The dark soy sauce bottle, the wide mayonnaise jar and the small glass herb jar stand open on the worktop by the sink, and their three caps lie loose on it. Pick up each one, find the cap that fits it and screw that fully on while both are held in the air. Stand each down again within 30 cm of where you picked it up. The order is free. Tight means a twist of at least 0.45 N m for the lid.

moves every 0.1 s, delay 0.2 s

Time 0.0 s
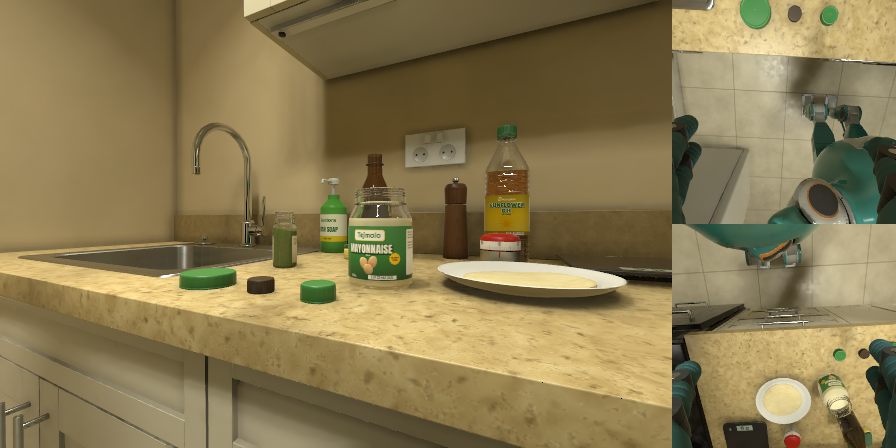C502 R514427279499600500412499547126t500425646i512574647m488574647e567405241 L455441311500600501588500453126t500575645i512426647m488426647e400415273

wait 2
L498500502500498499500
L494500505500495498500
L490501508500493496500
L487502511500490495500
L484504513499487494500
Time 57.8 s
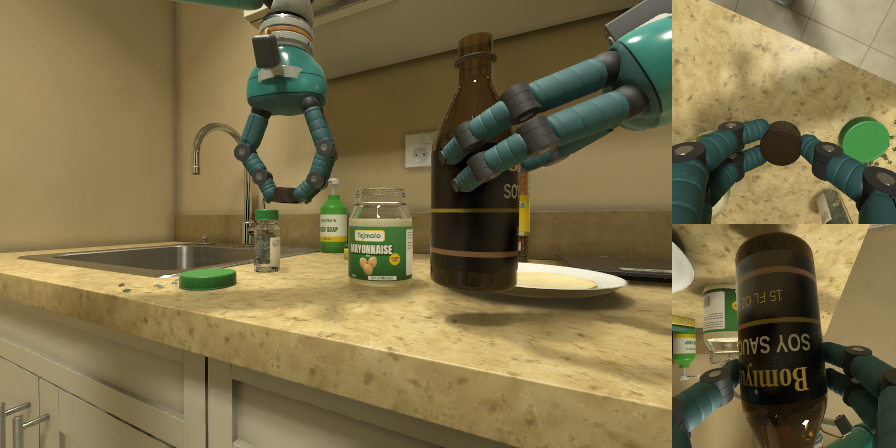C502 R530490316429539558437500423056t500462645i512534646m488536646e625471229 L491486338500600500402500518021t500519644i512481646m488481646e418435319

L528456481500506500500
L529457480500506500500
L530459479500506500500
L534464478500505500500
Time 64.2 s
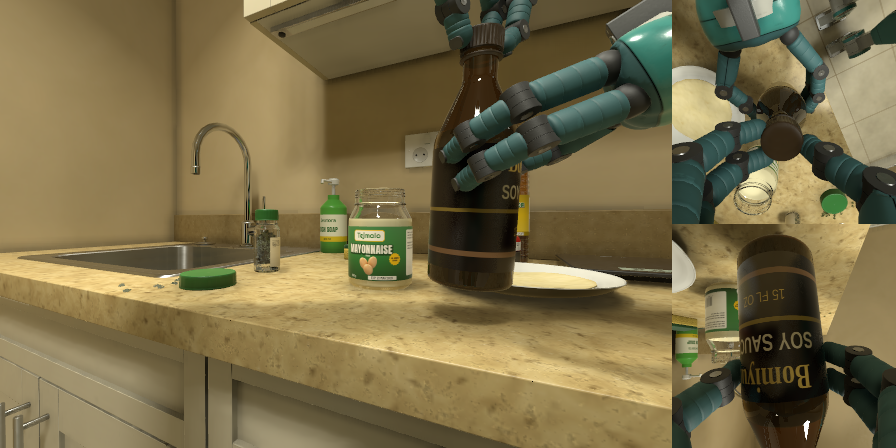C502 R530490316429539559436500423056t500463645i512535647m488536647e625470229 L529463315500600500414500449020t500519645i512479646m488485644e458429320

L499500499500515500500
L499500499500510500500
L500500500500508500500i500529488m500508497
L500500500499507500500
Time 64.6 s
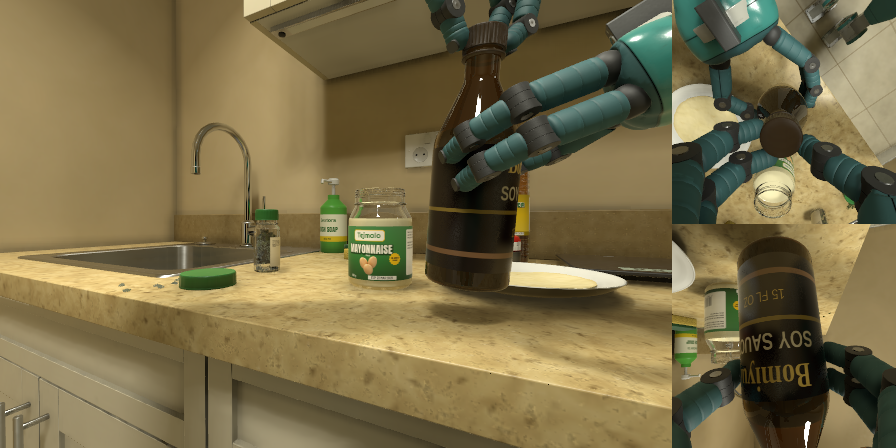C502 R530490316429539559436500423056t500463645i512535647m488536647e625471229 L529463315500600500406500466018t500518645i512478646m488488644e458430321

L500500499499507501500
L499500499500507501500
L500500499500505500500
Rt500528493i500474493 Li500531487m500507498
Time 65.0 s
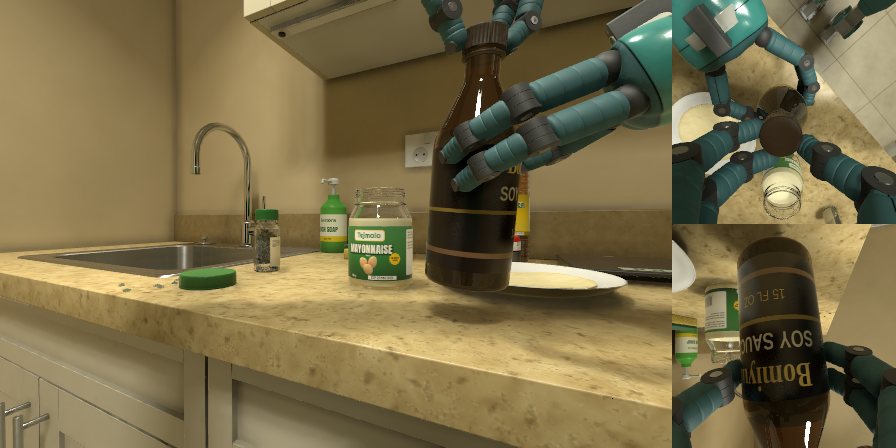C502 R530490316429539559436500423056t500463644i512535647m488537647e625470229 L529463315500600500403500476017t500517644i512477646m488489644e459431321

hold
Lt500477489i500533486m500502500
L500500499501500500500t500482492i500526490m500501500
Lt500494498i500509498m500500499
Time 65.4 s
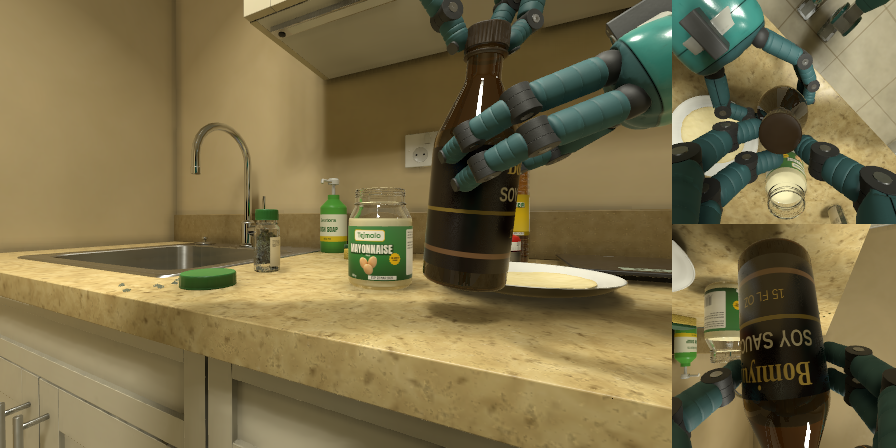C502 R530490316429539559436500423056t500463645i512535647m488537647e625471229 L529463315500600499403500478014t500516644i512477647m488492643e459431321

L501500498t500501500i500499500m500499500
Lt500502500i500498500m500498500
Lt500503500i500498500m500497500
Lt500504500i500497500m500496500
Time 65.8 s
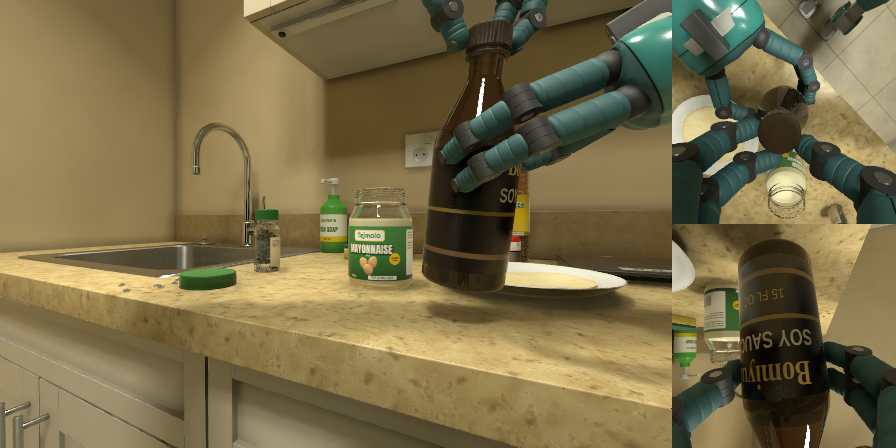C502 R530490316429539559436500423056t500463645i512535647m488537647e625471229 L529463315500600500403500478018t500518644i512474647m488491643e459431321

Lt500512500i500491499m500481502
Lt500511501i500491499m500477503
Li500495499m500476502
Lt500504501i500502500m500490501
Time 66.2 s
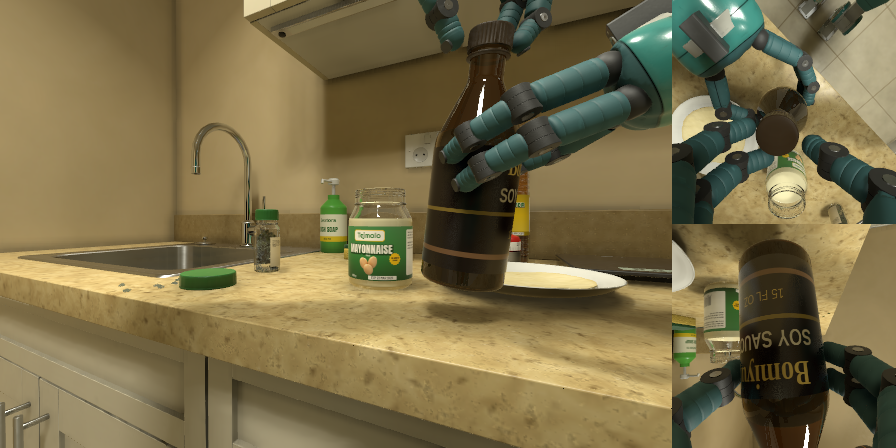C502 R530490316429539558437500423056t500463645i512535647m488536647e625471229 L529463315500600500403500478034t500525645i512468647m488481645e459431321

L500500500500497500500t500496500i500504500m500503501
L500500500500483500500i500505500m500504500
L501500499500468500500t500495500i500505500m500504500
L501499499500461500500t500495500i500505500m500505500e498490494
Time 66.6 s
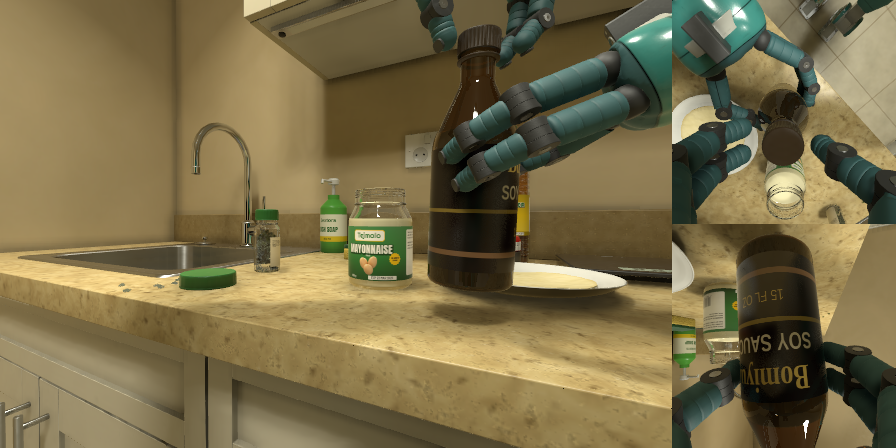C502 R530490316429539558437500423056t500462645i512534647m488536647e625471229 L529463315500600500405500467042t500527645i512468646m488469647e459430321

L501499499500462500500t500495500i500505500
L500499499500476500500t500495500i500505500m500504500
Lt500501500i500505500m500505500
L500500500500499500500i500505500m500505500
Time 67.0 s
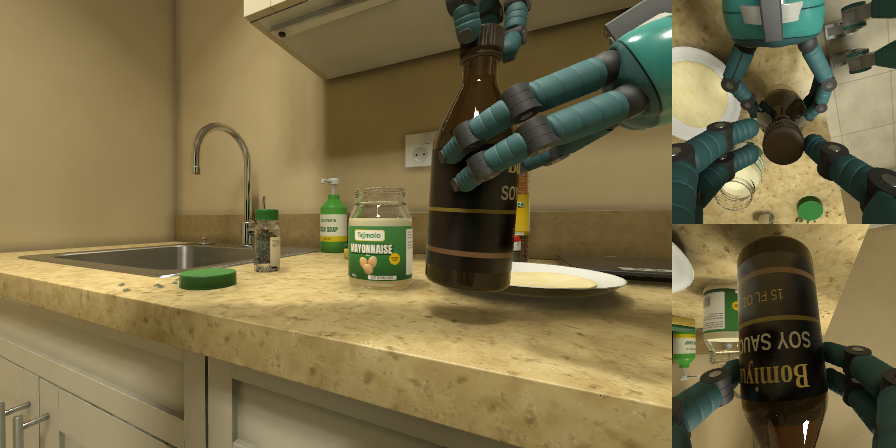C502 R530490316429539558437500423056t500462645i512534647m488536647e625471229 L530463314500600500431500428033t500523646i512474646m488473646e458427319

Li500505500m500505500
Li500505500m500505500
Li500505500m500505500
Li500505500m500505500
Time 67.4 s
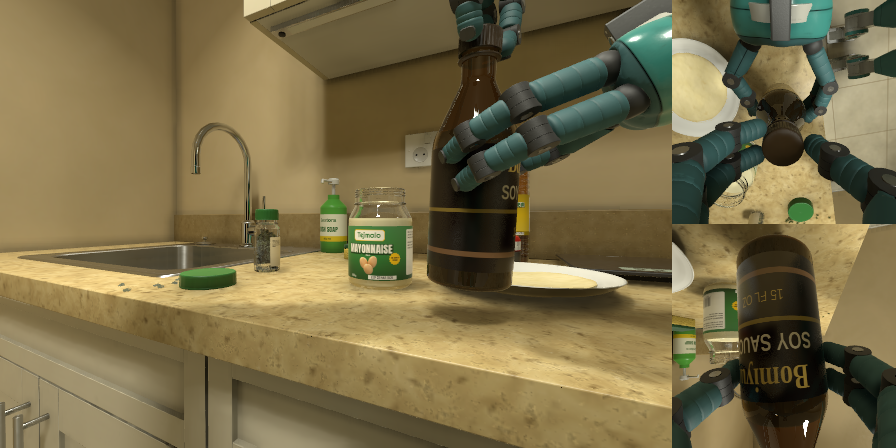C502 R530490316429539558437500423056t500462645i512534647m488536647e625471229 L530463314500600500433500426028t500524646i512480646m488479646e458427319

Lt500499500i500501500m500501500
Lt500488496i500507497m500507497
Lt500478491i500515494m500515494
Lt500472487i500521491m500521491
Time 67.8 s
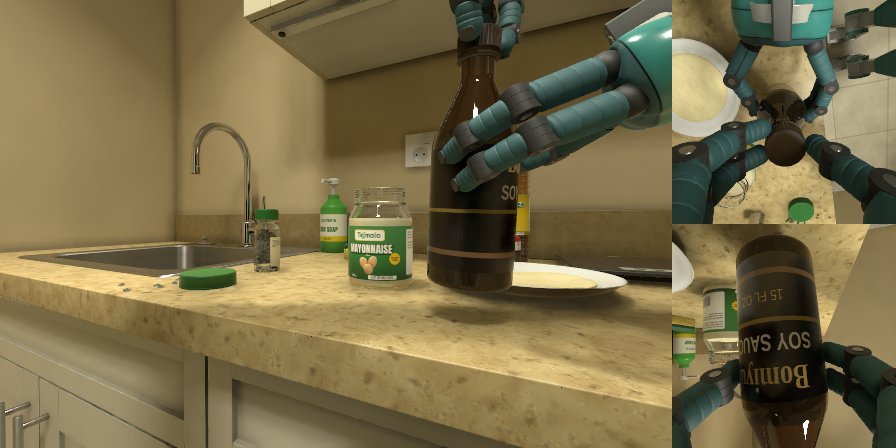C502 R529490316429539558437500423056t500462645i512534647m488536647e625471229 L530463314500600500433500426026t500524646i512482647m488481647e458427319

Lm500521491
L500499500500501500500m500522491
L500499500500506500500
L500499499500511500500
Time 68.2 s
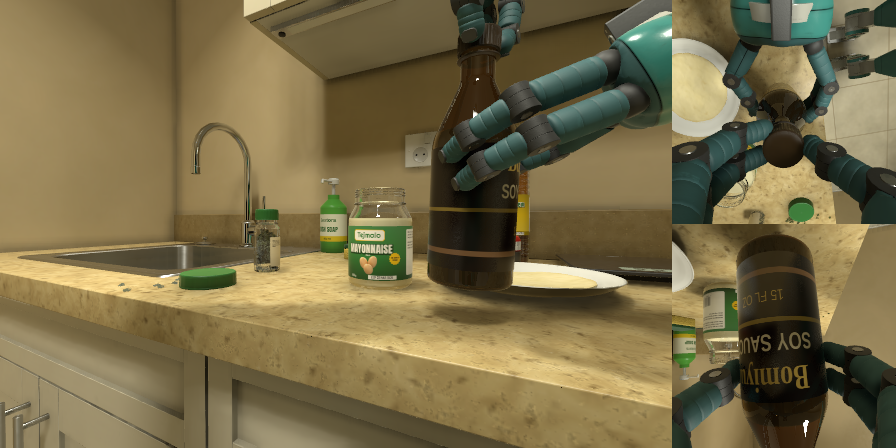C502 R530490316429539558437500423056t500462645i512534647m488536647e625471229 L530463314500600500433500426021t500521644i512484646m488482646e458427319

L500500499499514500500
L500500499499514500500
L500499499500514500500
L499499499500514500500i500522490
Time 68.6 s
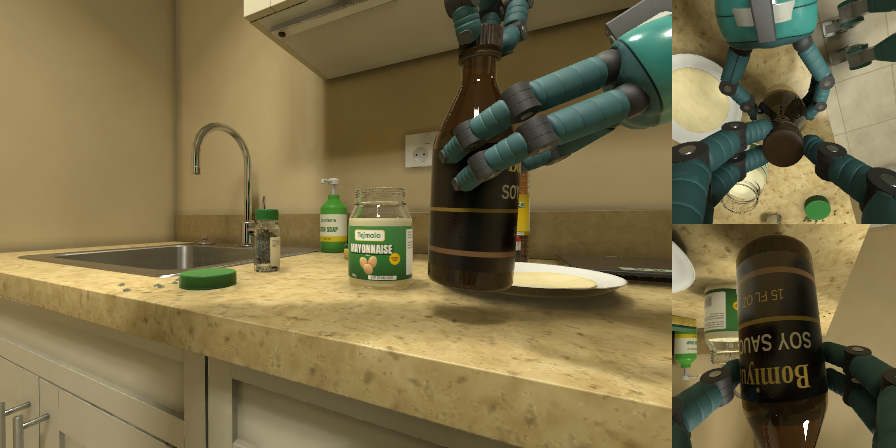C502 R530490316429539559436500423056t500462645i512534647m488536647e625470229 L530463314500600500421500439021t500521644i512483646m488483646e459429320

L499500499500511500500
L500500500500508500500
L500499499500506501500
L500499499499506501500
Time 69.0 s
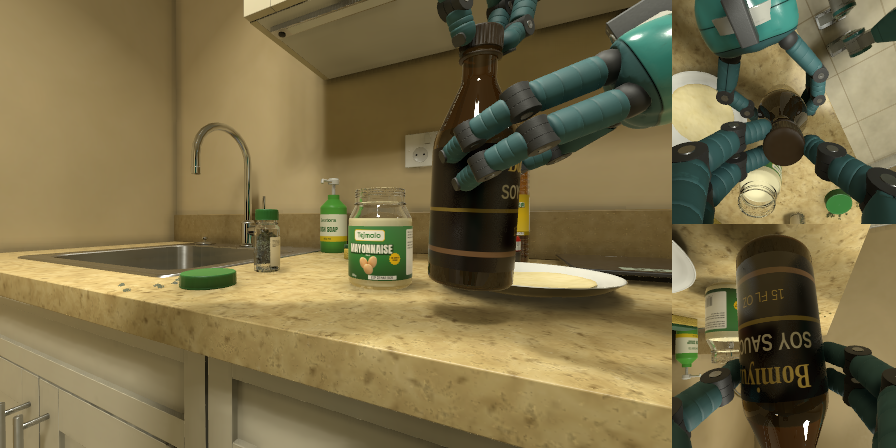C502 R530490316429539559436500423056t500462645i512535647m488536647e625470229 L530463314501600500413501451021t500521644i512483646m488483646e459429320

L499499499499506500500e499498499
L499500499500506500500
L499499499500506500500
L500500499500507500500
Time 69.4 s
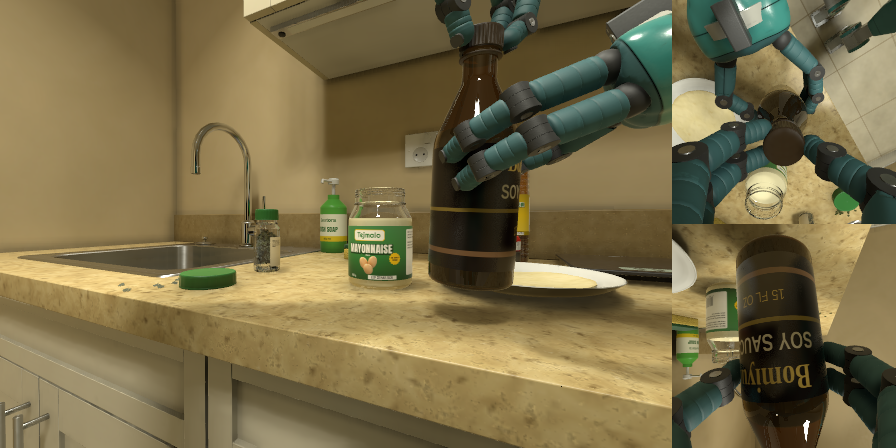C502 R530490316430539559436500424056t500463645i512535647m488536647e625470229 L529463314500600500410500457021t500521644i512482646m488483646e459429320

R500500500500500500500 L500500500500499500500m500519492
hold
hold
hold
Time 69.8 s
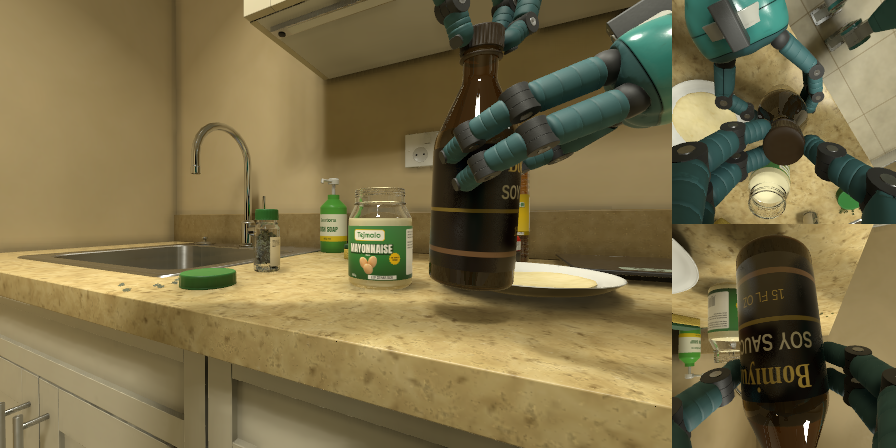C502 R530490316430539560435500424056t500463645i512535647m488536647e625470229 L530463314501600500410501457021t500521644i512482646m488483646e459429320

hold
Rt500522495i500480495m500481496
Rt500507499i500493499m500493499 L498500500
Rt500499500i500501500m500501500 L497500501
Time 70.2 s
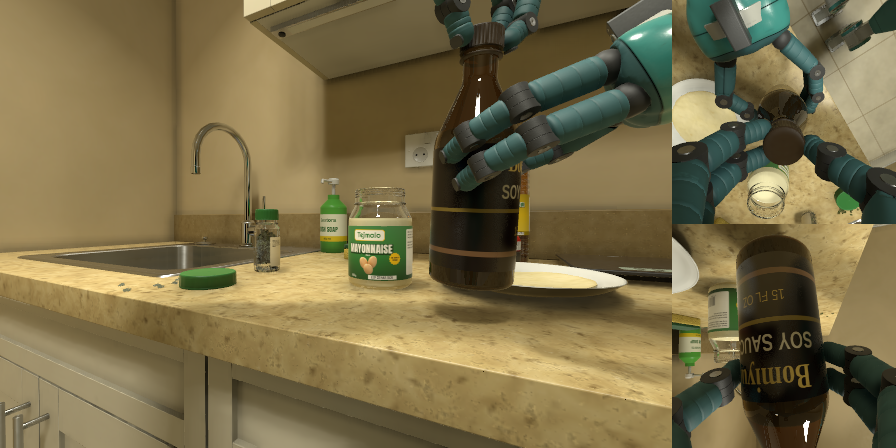C502 R530490316430539560435500424056t500463645i512535647m488536647e625470229 L530463314501600500410501457021t500521644i512482646m488483646e459429320

Rt500498500i500502500m500502500 L495500503
Rt500497500i500502500m500502500 L488499509500500500500
Rt500496500i500502500m500503500 L479498516500495500500
Rt500489500i500511499m500511499 L472498522500479501500
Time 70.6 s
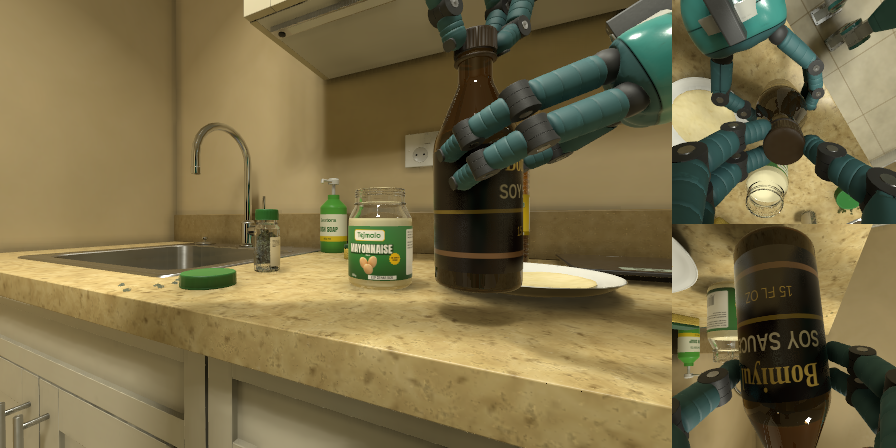C502 R530489316430539560435500424063t500460645i512540647m488540647e625470229 L527463316501600501410501457021t500521644i512483646m488484646e456430321

Rt500482501i500519499m500520499 L469498524500462501500e472496499
Rt500484500i500518499m500517499 L470497523500455501500e472494496
Rt500490500i500511500m500510500 L472495521500453501500e476496496
Ri500504500m500502500 L474496520500453501500e479498496
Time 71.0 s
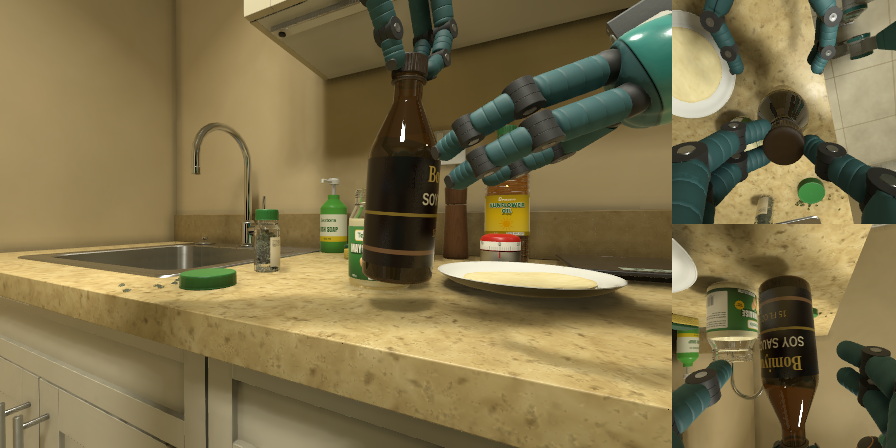C502 R530490316430539559435500424095t500444646i512555647m488557647e625470229 L514463326500600500439501420021t500521644i512483646m488484646e444430321

L476495519501453500500e480496495
L476496519501453501500e482498496
L477496519500453501500e486497496
L479496521500453501500e488498496
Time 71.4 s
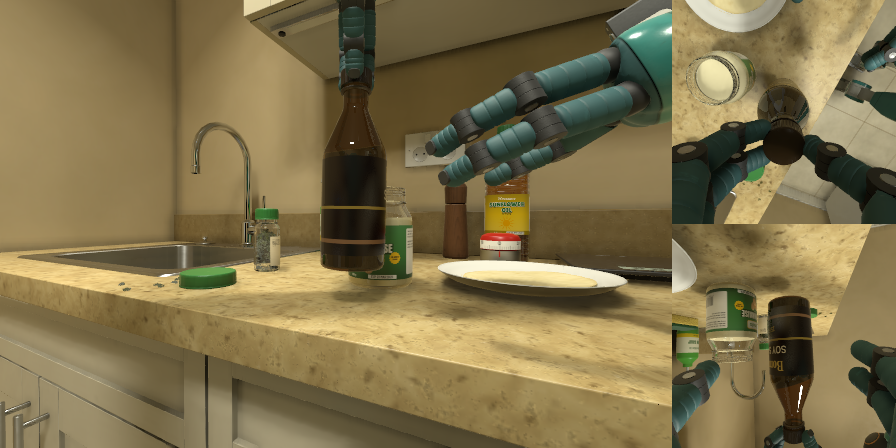C502 R530489316430539559436500424102t500440645i512559647m488559647e625470229 L505462334500600500498500400021t500521644i512483646m488483646e437429320

L482495523501453500500e491498497
L484495525501453500500e495498498
L487496527501453501500e500498498
L490497529501453501500e506498500
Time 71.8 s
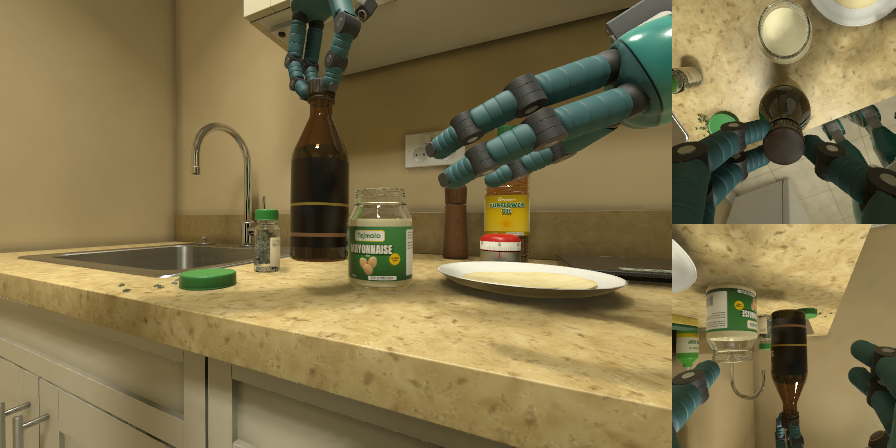C502 R530490316430539559436500424102t500440645i512559647m488559647e625470229 L495461345500600500571500429021t500521644i512483646m488483646e430428319

L493498531501453500500e510498501
L495501534501453500500e514499502
L496507534501456500500e515502504
L497516526501468501500
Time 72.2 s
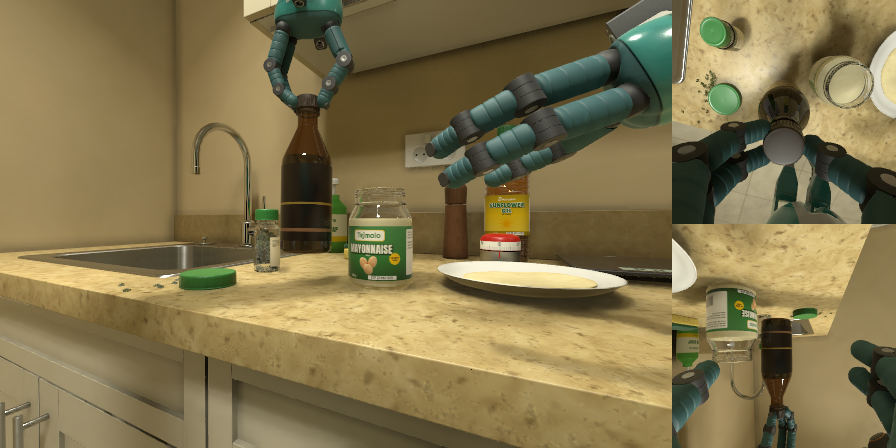C502 R530490316430539559436500424102t500440645i512559647m488559647e625470229 L492460359500600500600500493021t500521644i512483646m488483646e434428319

L498523515500482501500
L499521506500493500500
L499513501
L500505499
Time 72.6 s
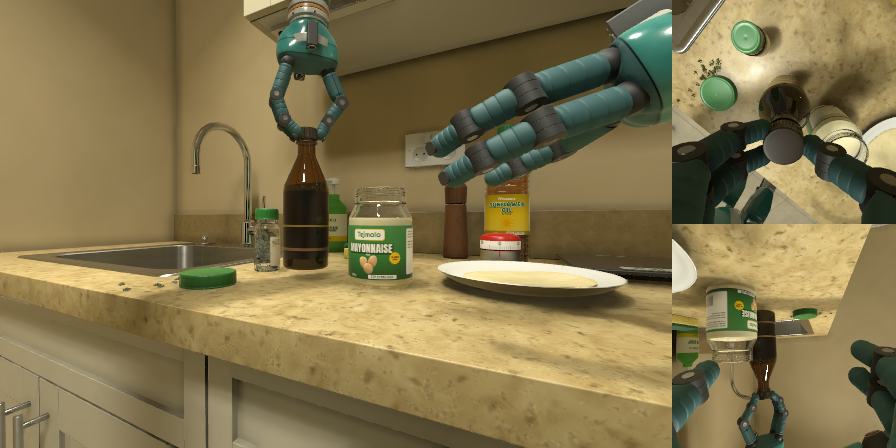C502 R530489316430539559436500424102t500440645i512559647m488559647e625470229 L491469367499600499597501526021t500521644i512483646m488483646e436431321

hold
L500500500
hold
L500501500t500481492i500518493m500515494
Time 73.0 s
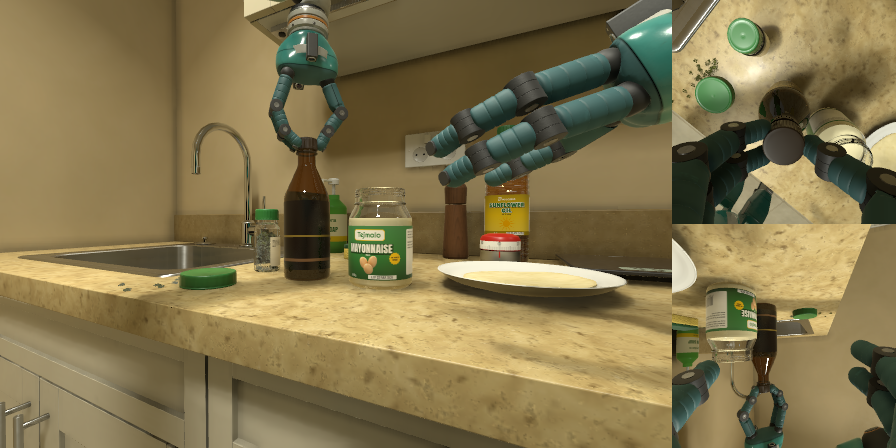C502 R530489316430539559436500424102t500440645i512559647m488559647e625470229 L491471367500600500597500525021t500521644i512483646m488483646e435432322

L500502500t500493498i500506498m500505498
Lt500501500i500499500m500499500
L499502501500499500500t500502500i500498500m500498500
L500499501t500503500i500497500m500497500
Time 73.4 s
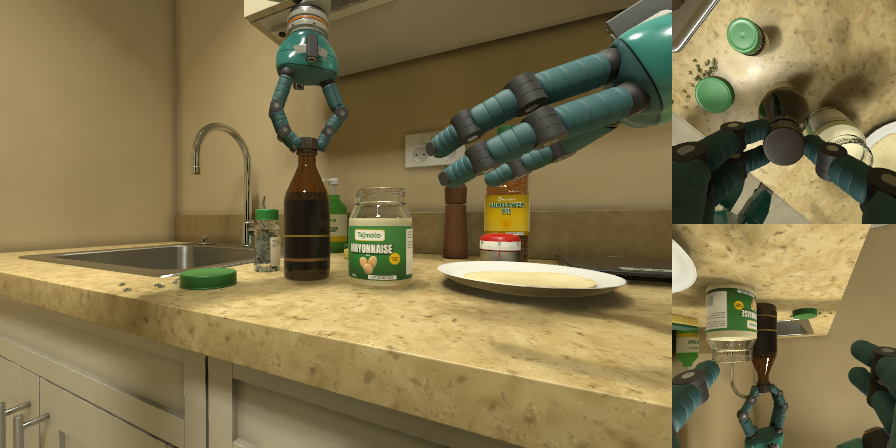C501 R530489316430539559436500424102t500440645i512559647m488559647e625470229 L491471367500600500597500525024t500522645i512481646m488482646e435432322

L500489500t500504500i500496500m500496500
L502479499500498500500t500513500i500485500m500484500
L509480495500486500500t500520501i500479501m500475500
L516489491500473500500t500525501i500474500m500473500
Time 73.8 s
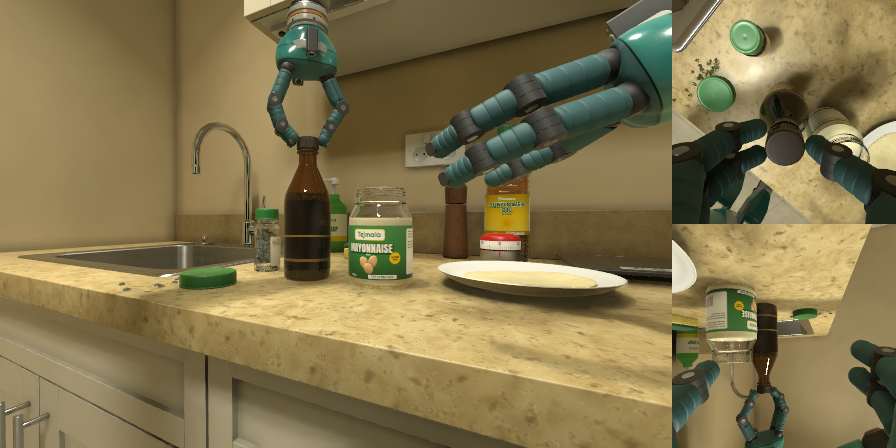C502 R530489316430539559436500424102t500440645i512559647m488559647e625470229 L491467367500600500596500526031t500526645i512478646m488478646e436431321

L520501488501462501500t500517500i500481500e510491496
L521510487501456501500e508492496
L521513488500453500500e508495497
L520514491500452500500t500501500e509497498
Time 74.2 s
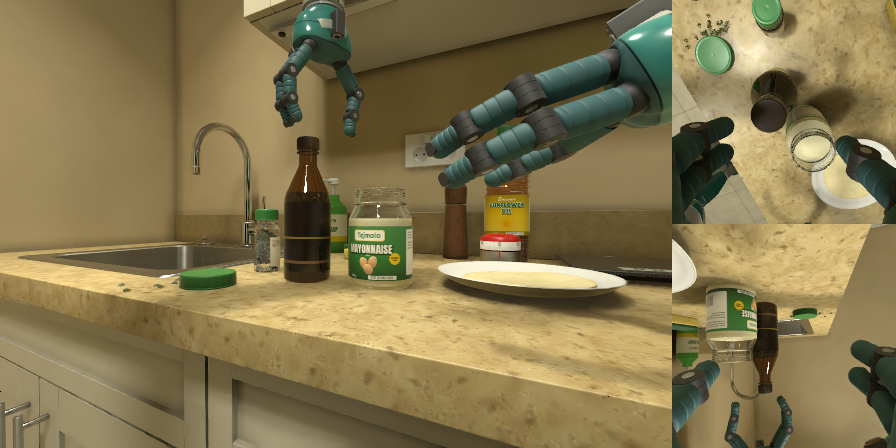C502 R530490316430539559436500424102t500440645i512559647m488559647e625470229 L499466362499600500570500572084t500552645i512451647m488450646e441427319

L520514493500452500500i500499500e511497498
L521515494500453500500e513498498
L522517496501453500500e516499499
L522518498501454500500e517499499
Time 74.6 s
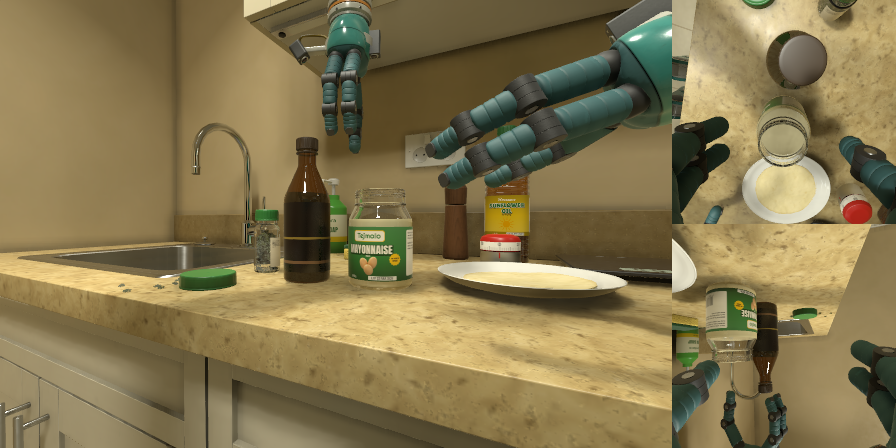C502 R530490316430539559436500424102t500440645i512559647m488559647e625470229 L508472359499600499505501600086t500552645i512449647m488449646e447426319

L518520500500463500500
L514520500500474500500
L507513500500486500500
L502505500
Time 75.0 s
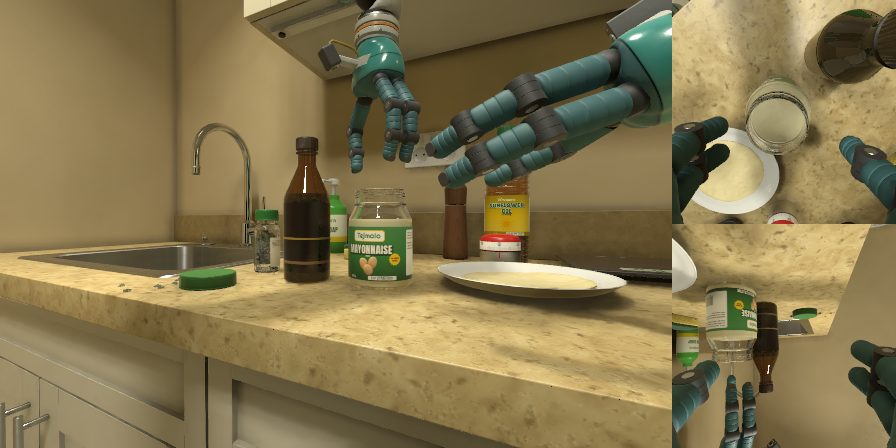C502 R530490316430539559436500424102t500440645i512559647m488559647e625470229 L516480358499600500452500588087t500553645i512449647m488449646e453426319

hold
hold
hold
hold
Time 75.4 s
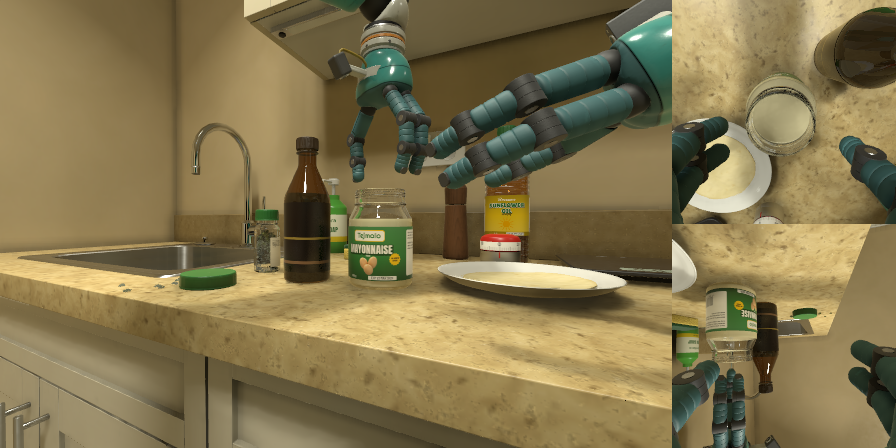C501 R530490316430539559436500424102t500440645i512559647m488559647e625470229 L517482358499600500448500586087t500553645i512449647m488449646e454427319

hold
hold
hold
L499511498t500497500i500502500m500503500
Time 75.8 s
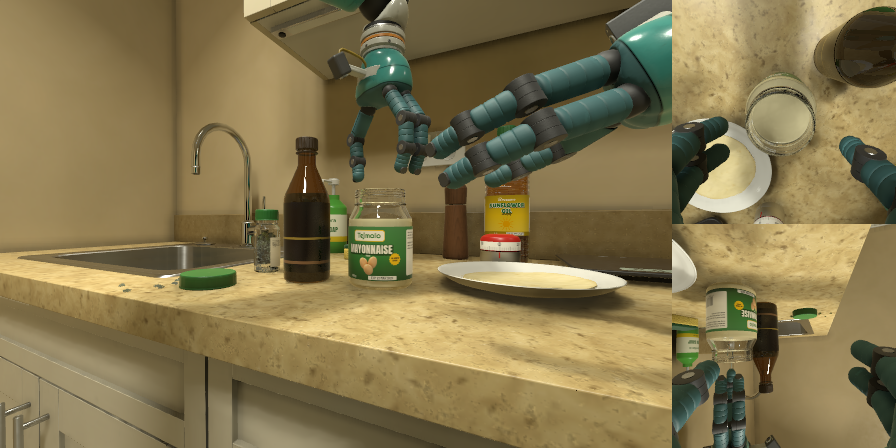C502 R530490316430539559436500424102t500440645i512559647m488559647e625470229 L517482358499600500448500586087t500553645i512449647m488449646e454427319

L499521496t500494500i500504500m500506500
L499523498i500504500
L499519500501500499500i500505500m500506500
L500511500i500505500m500506500
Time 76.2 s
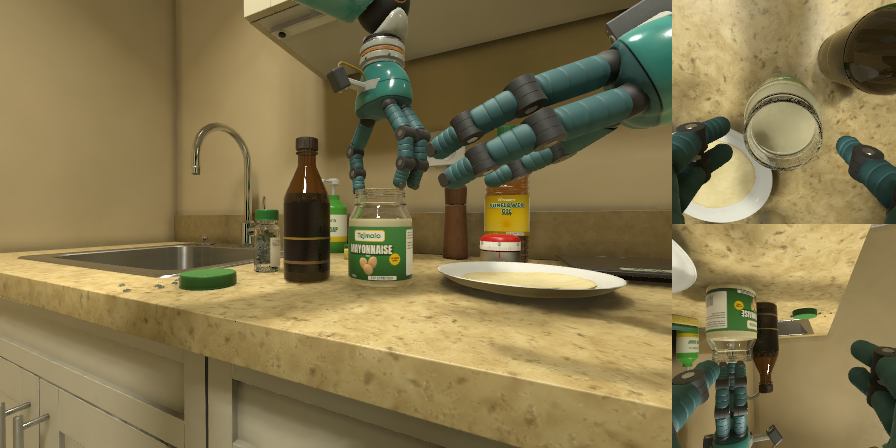C502 R530490316430539559436500424102t500440645i512559647m488559647e625470229 L517489357499600500448500586078t500548645i512452647m488453646e452428320

L500503499t500499500i500505500m500505500
Lt500498500i500505500m500505500
Lt500497500i500505500m500505500
Lt500496500i500505500m500505500
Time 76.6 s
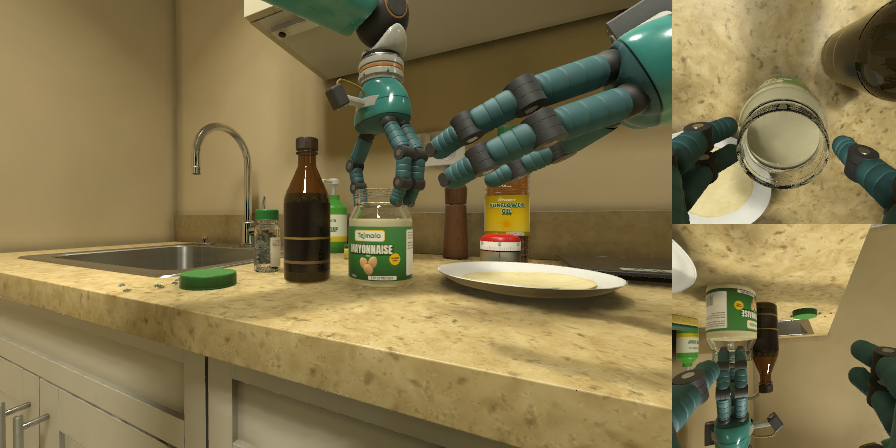C501 R530490316430539559436500424102t500440645i512559647m488559647e625470229 L517491357500600500448500586071t500546645i512457647m488459646e451429321

Lt500495500i500505500m500505500
Lt500495500i500505500m500505500
Lt500495500i500505500m500499500
Lt500495500i500500499m500499500
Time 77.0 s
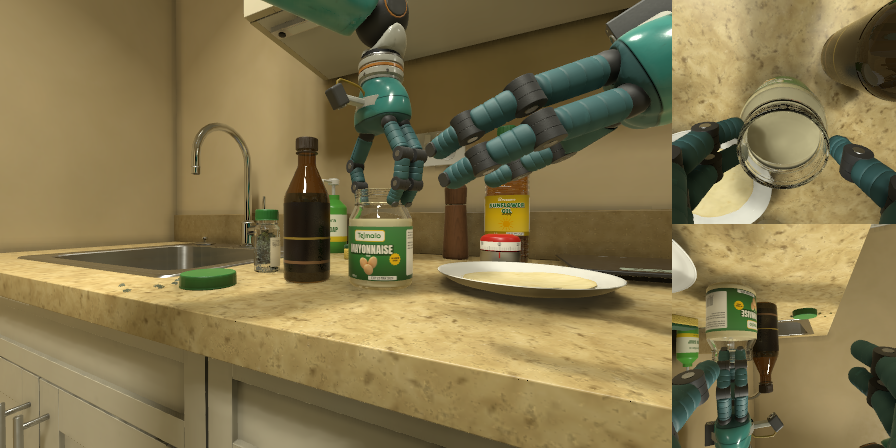C501 R530490316430539559436500424102t500440645i512559647m488559647e625470229 L517491357500600500448500586061t500541645i512462647m488463646e451429321

Li500504499m500505499
Lt500484498i500514498m500515498
Lt500474493i500523495m500524495
Lt500471491i500525494m500525494
Lt500470491i500526494m500526494
hold
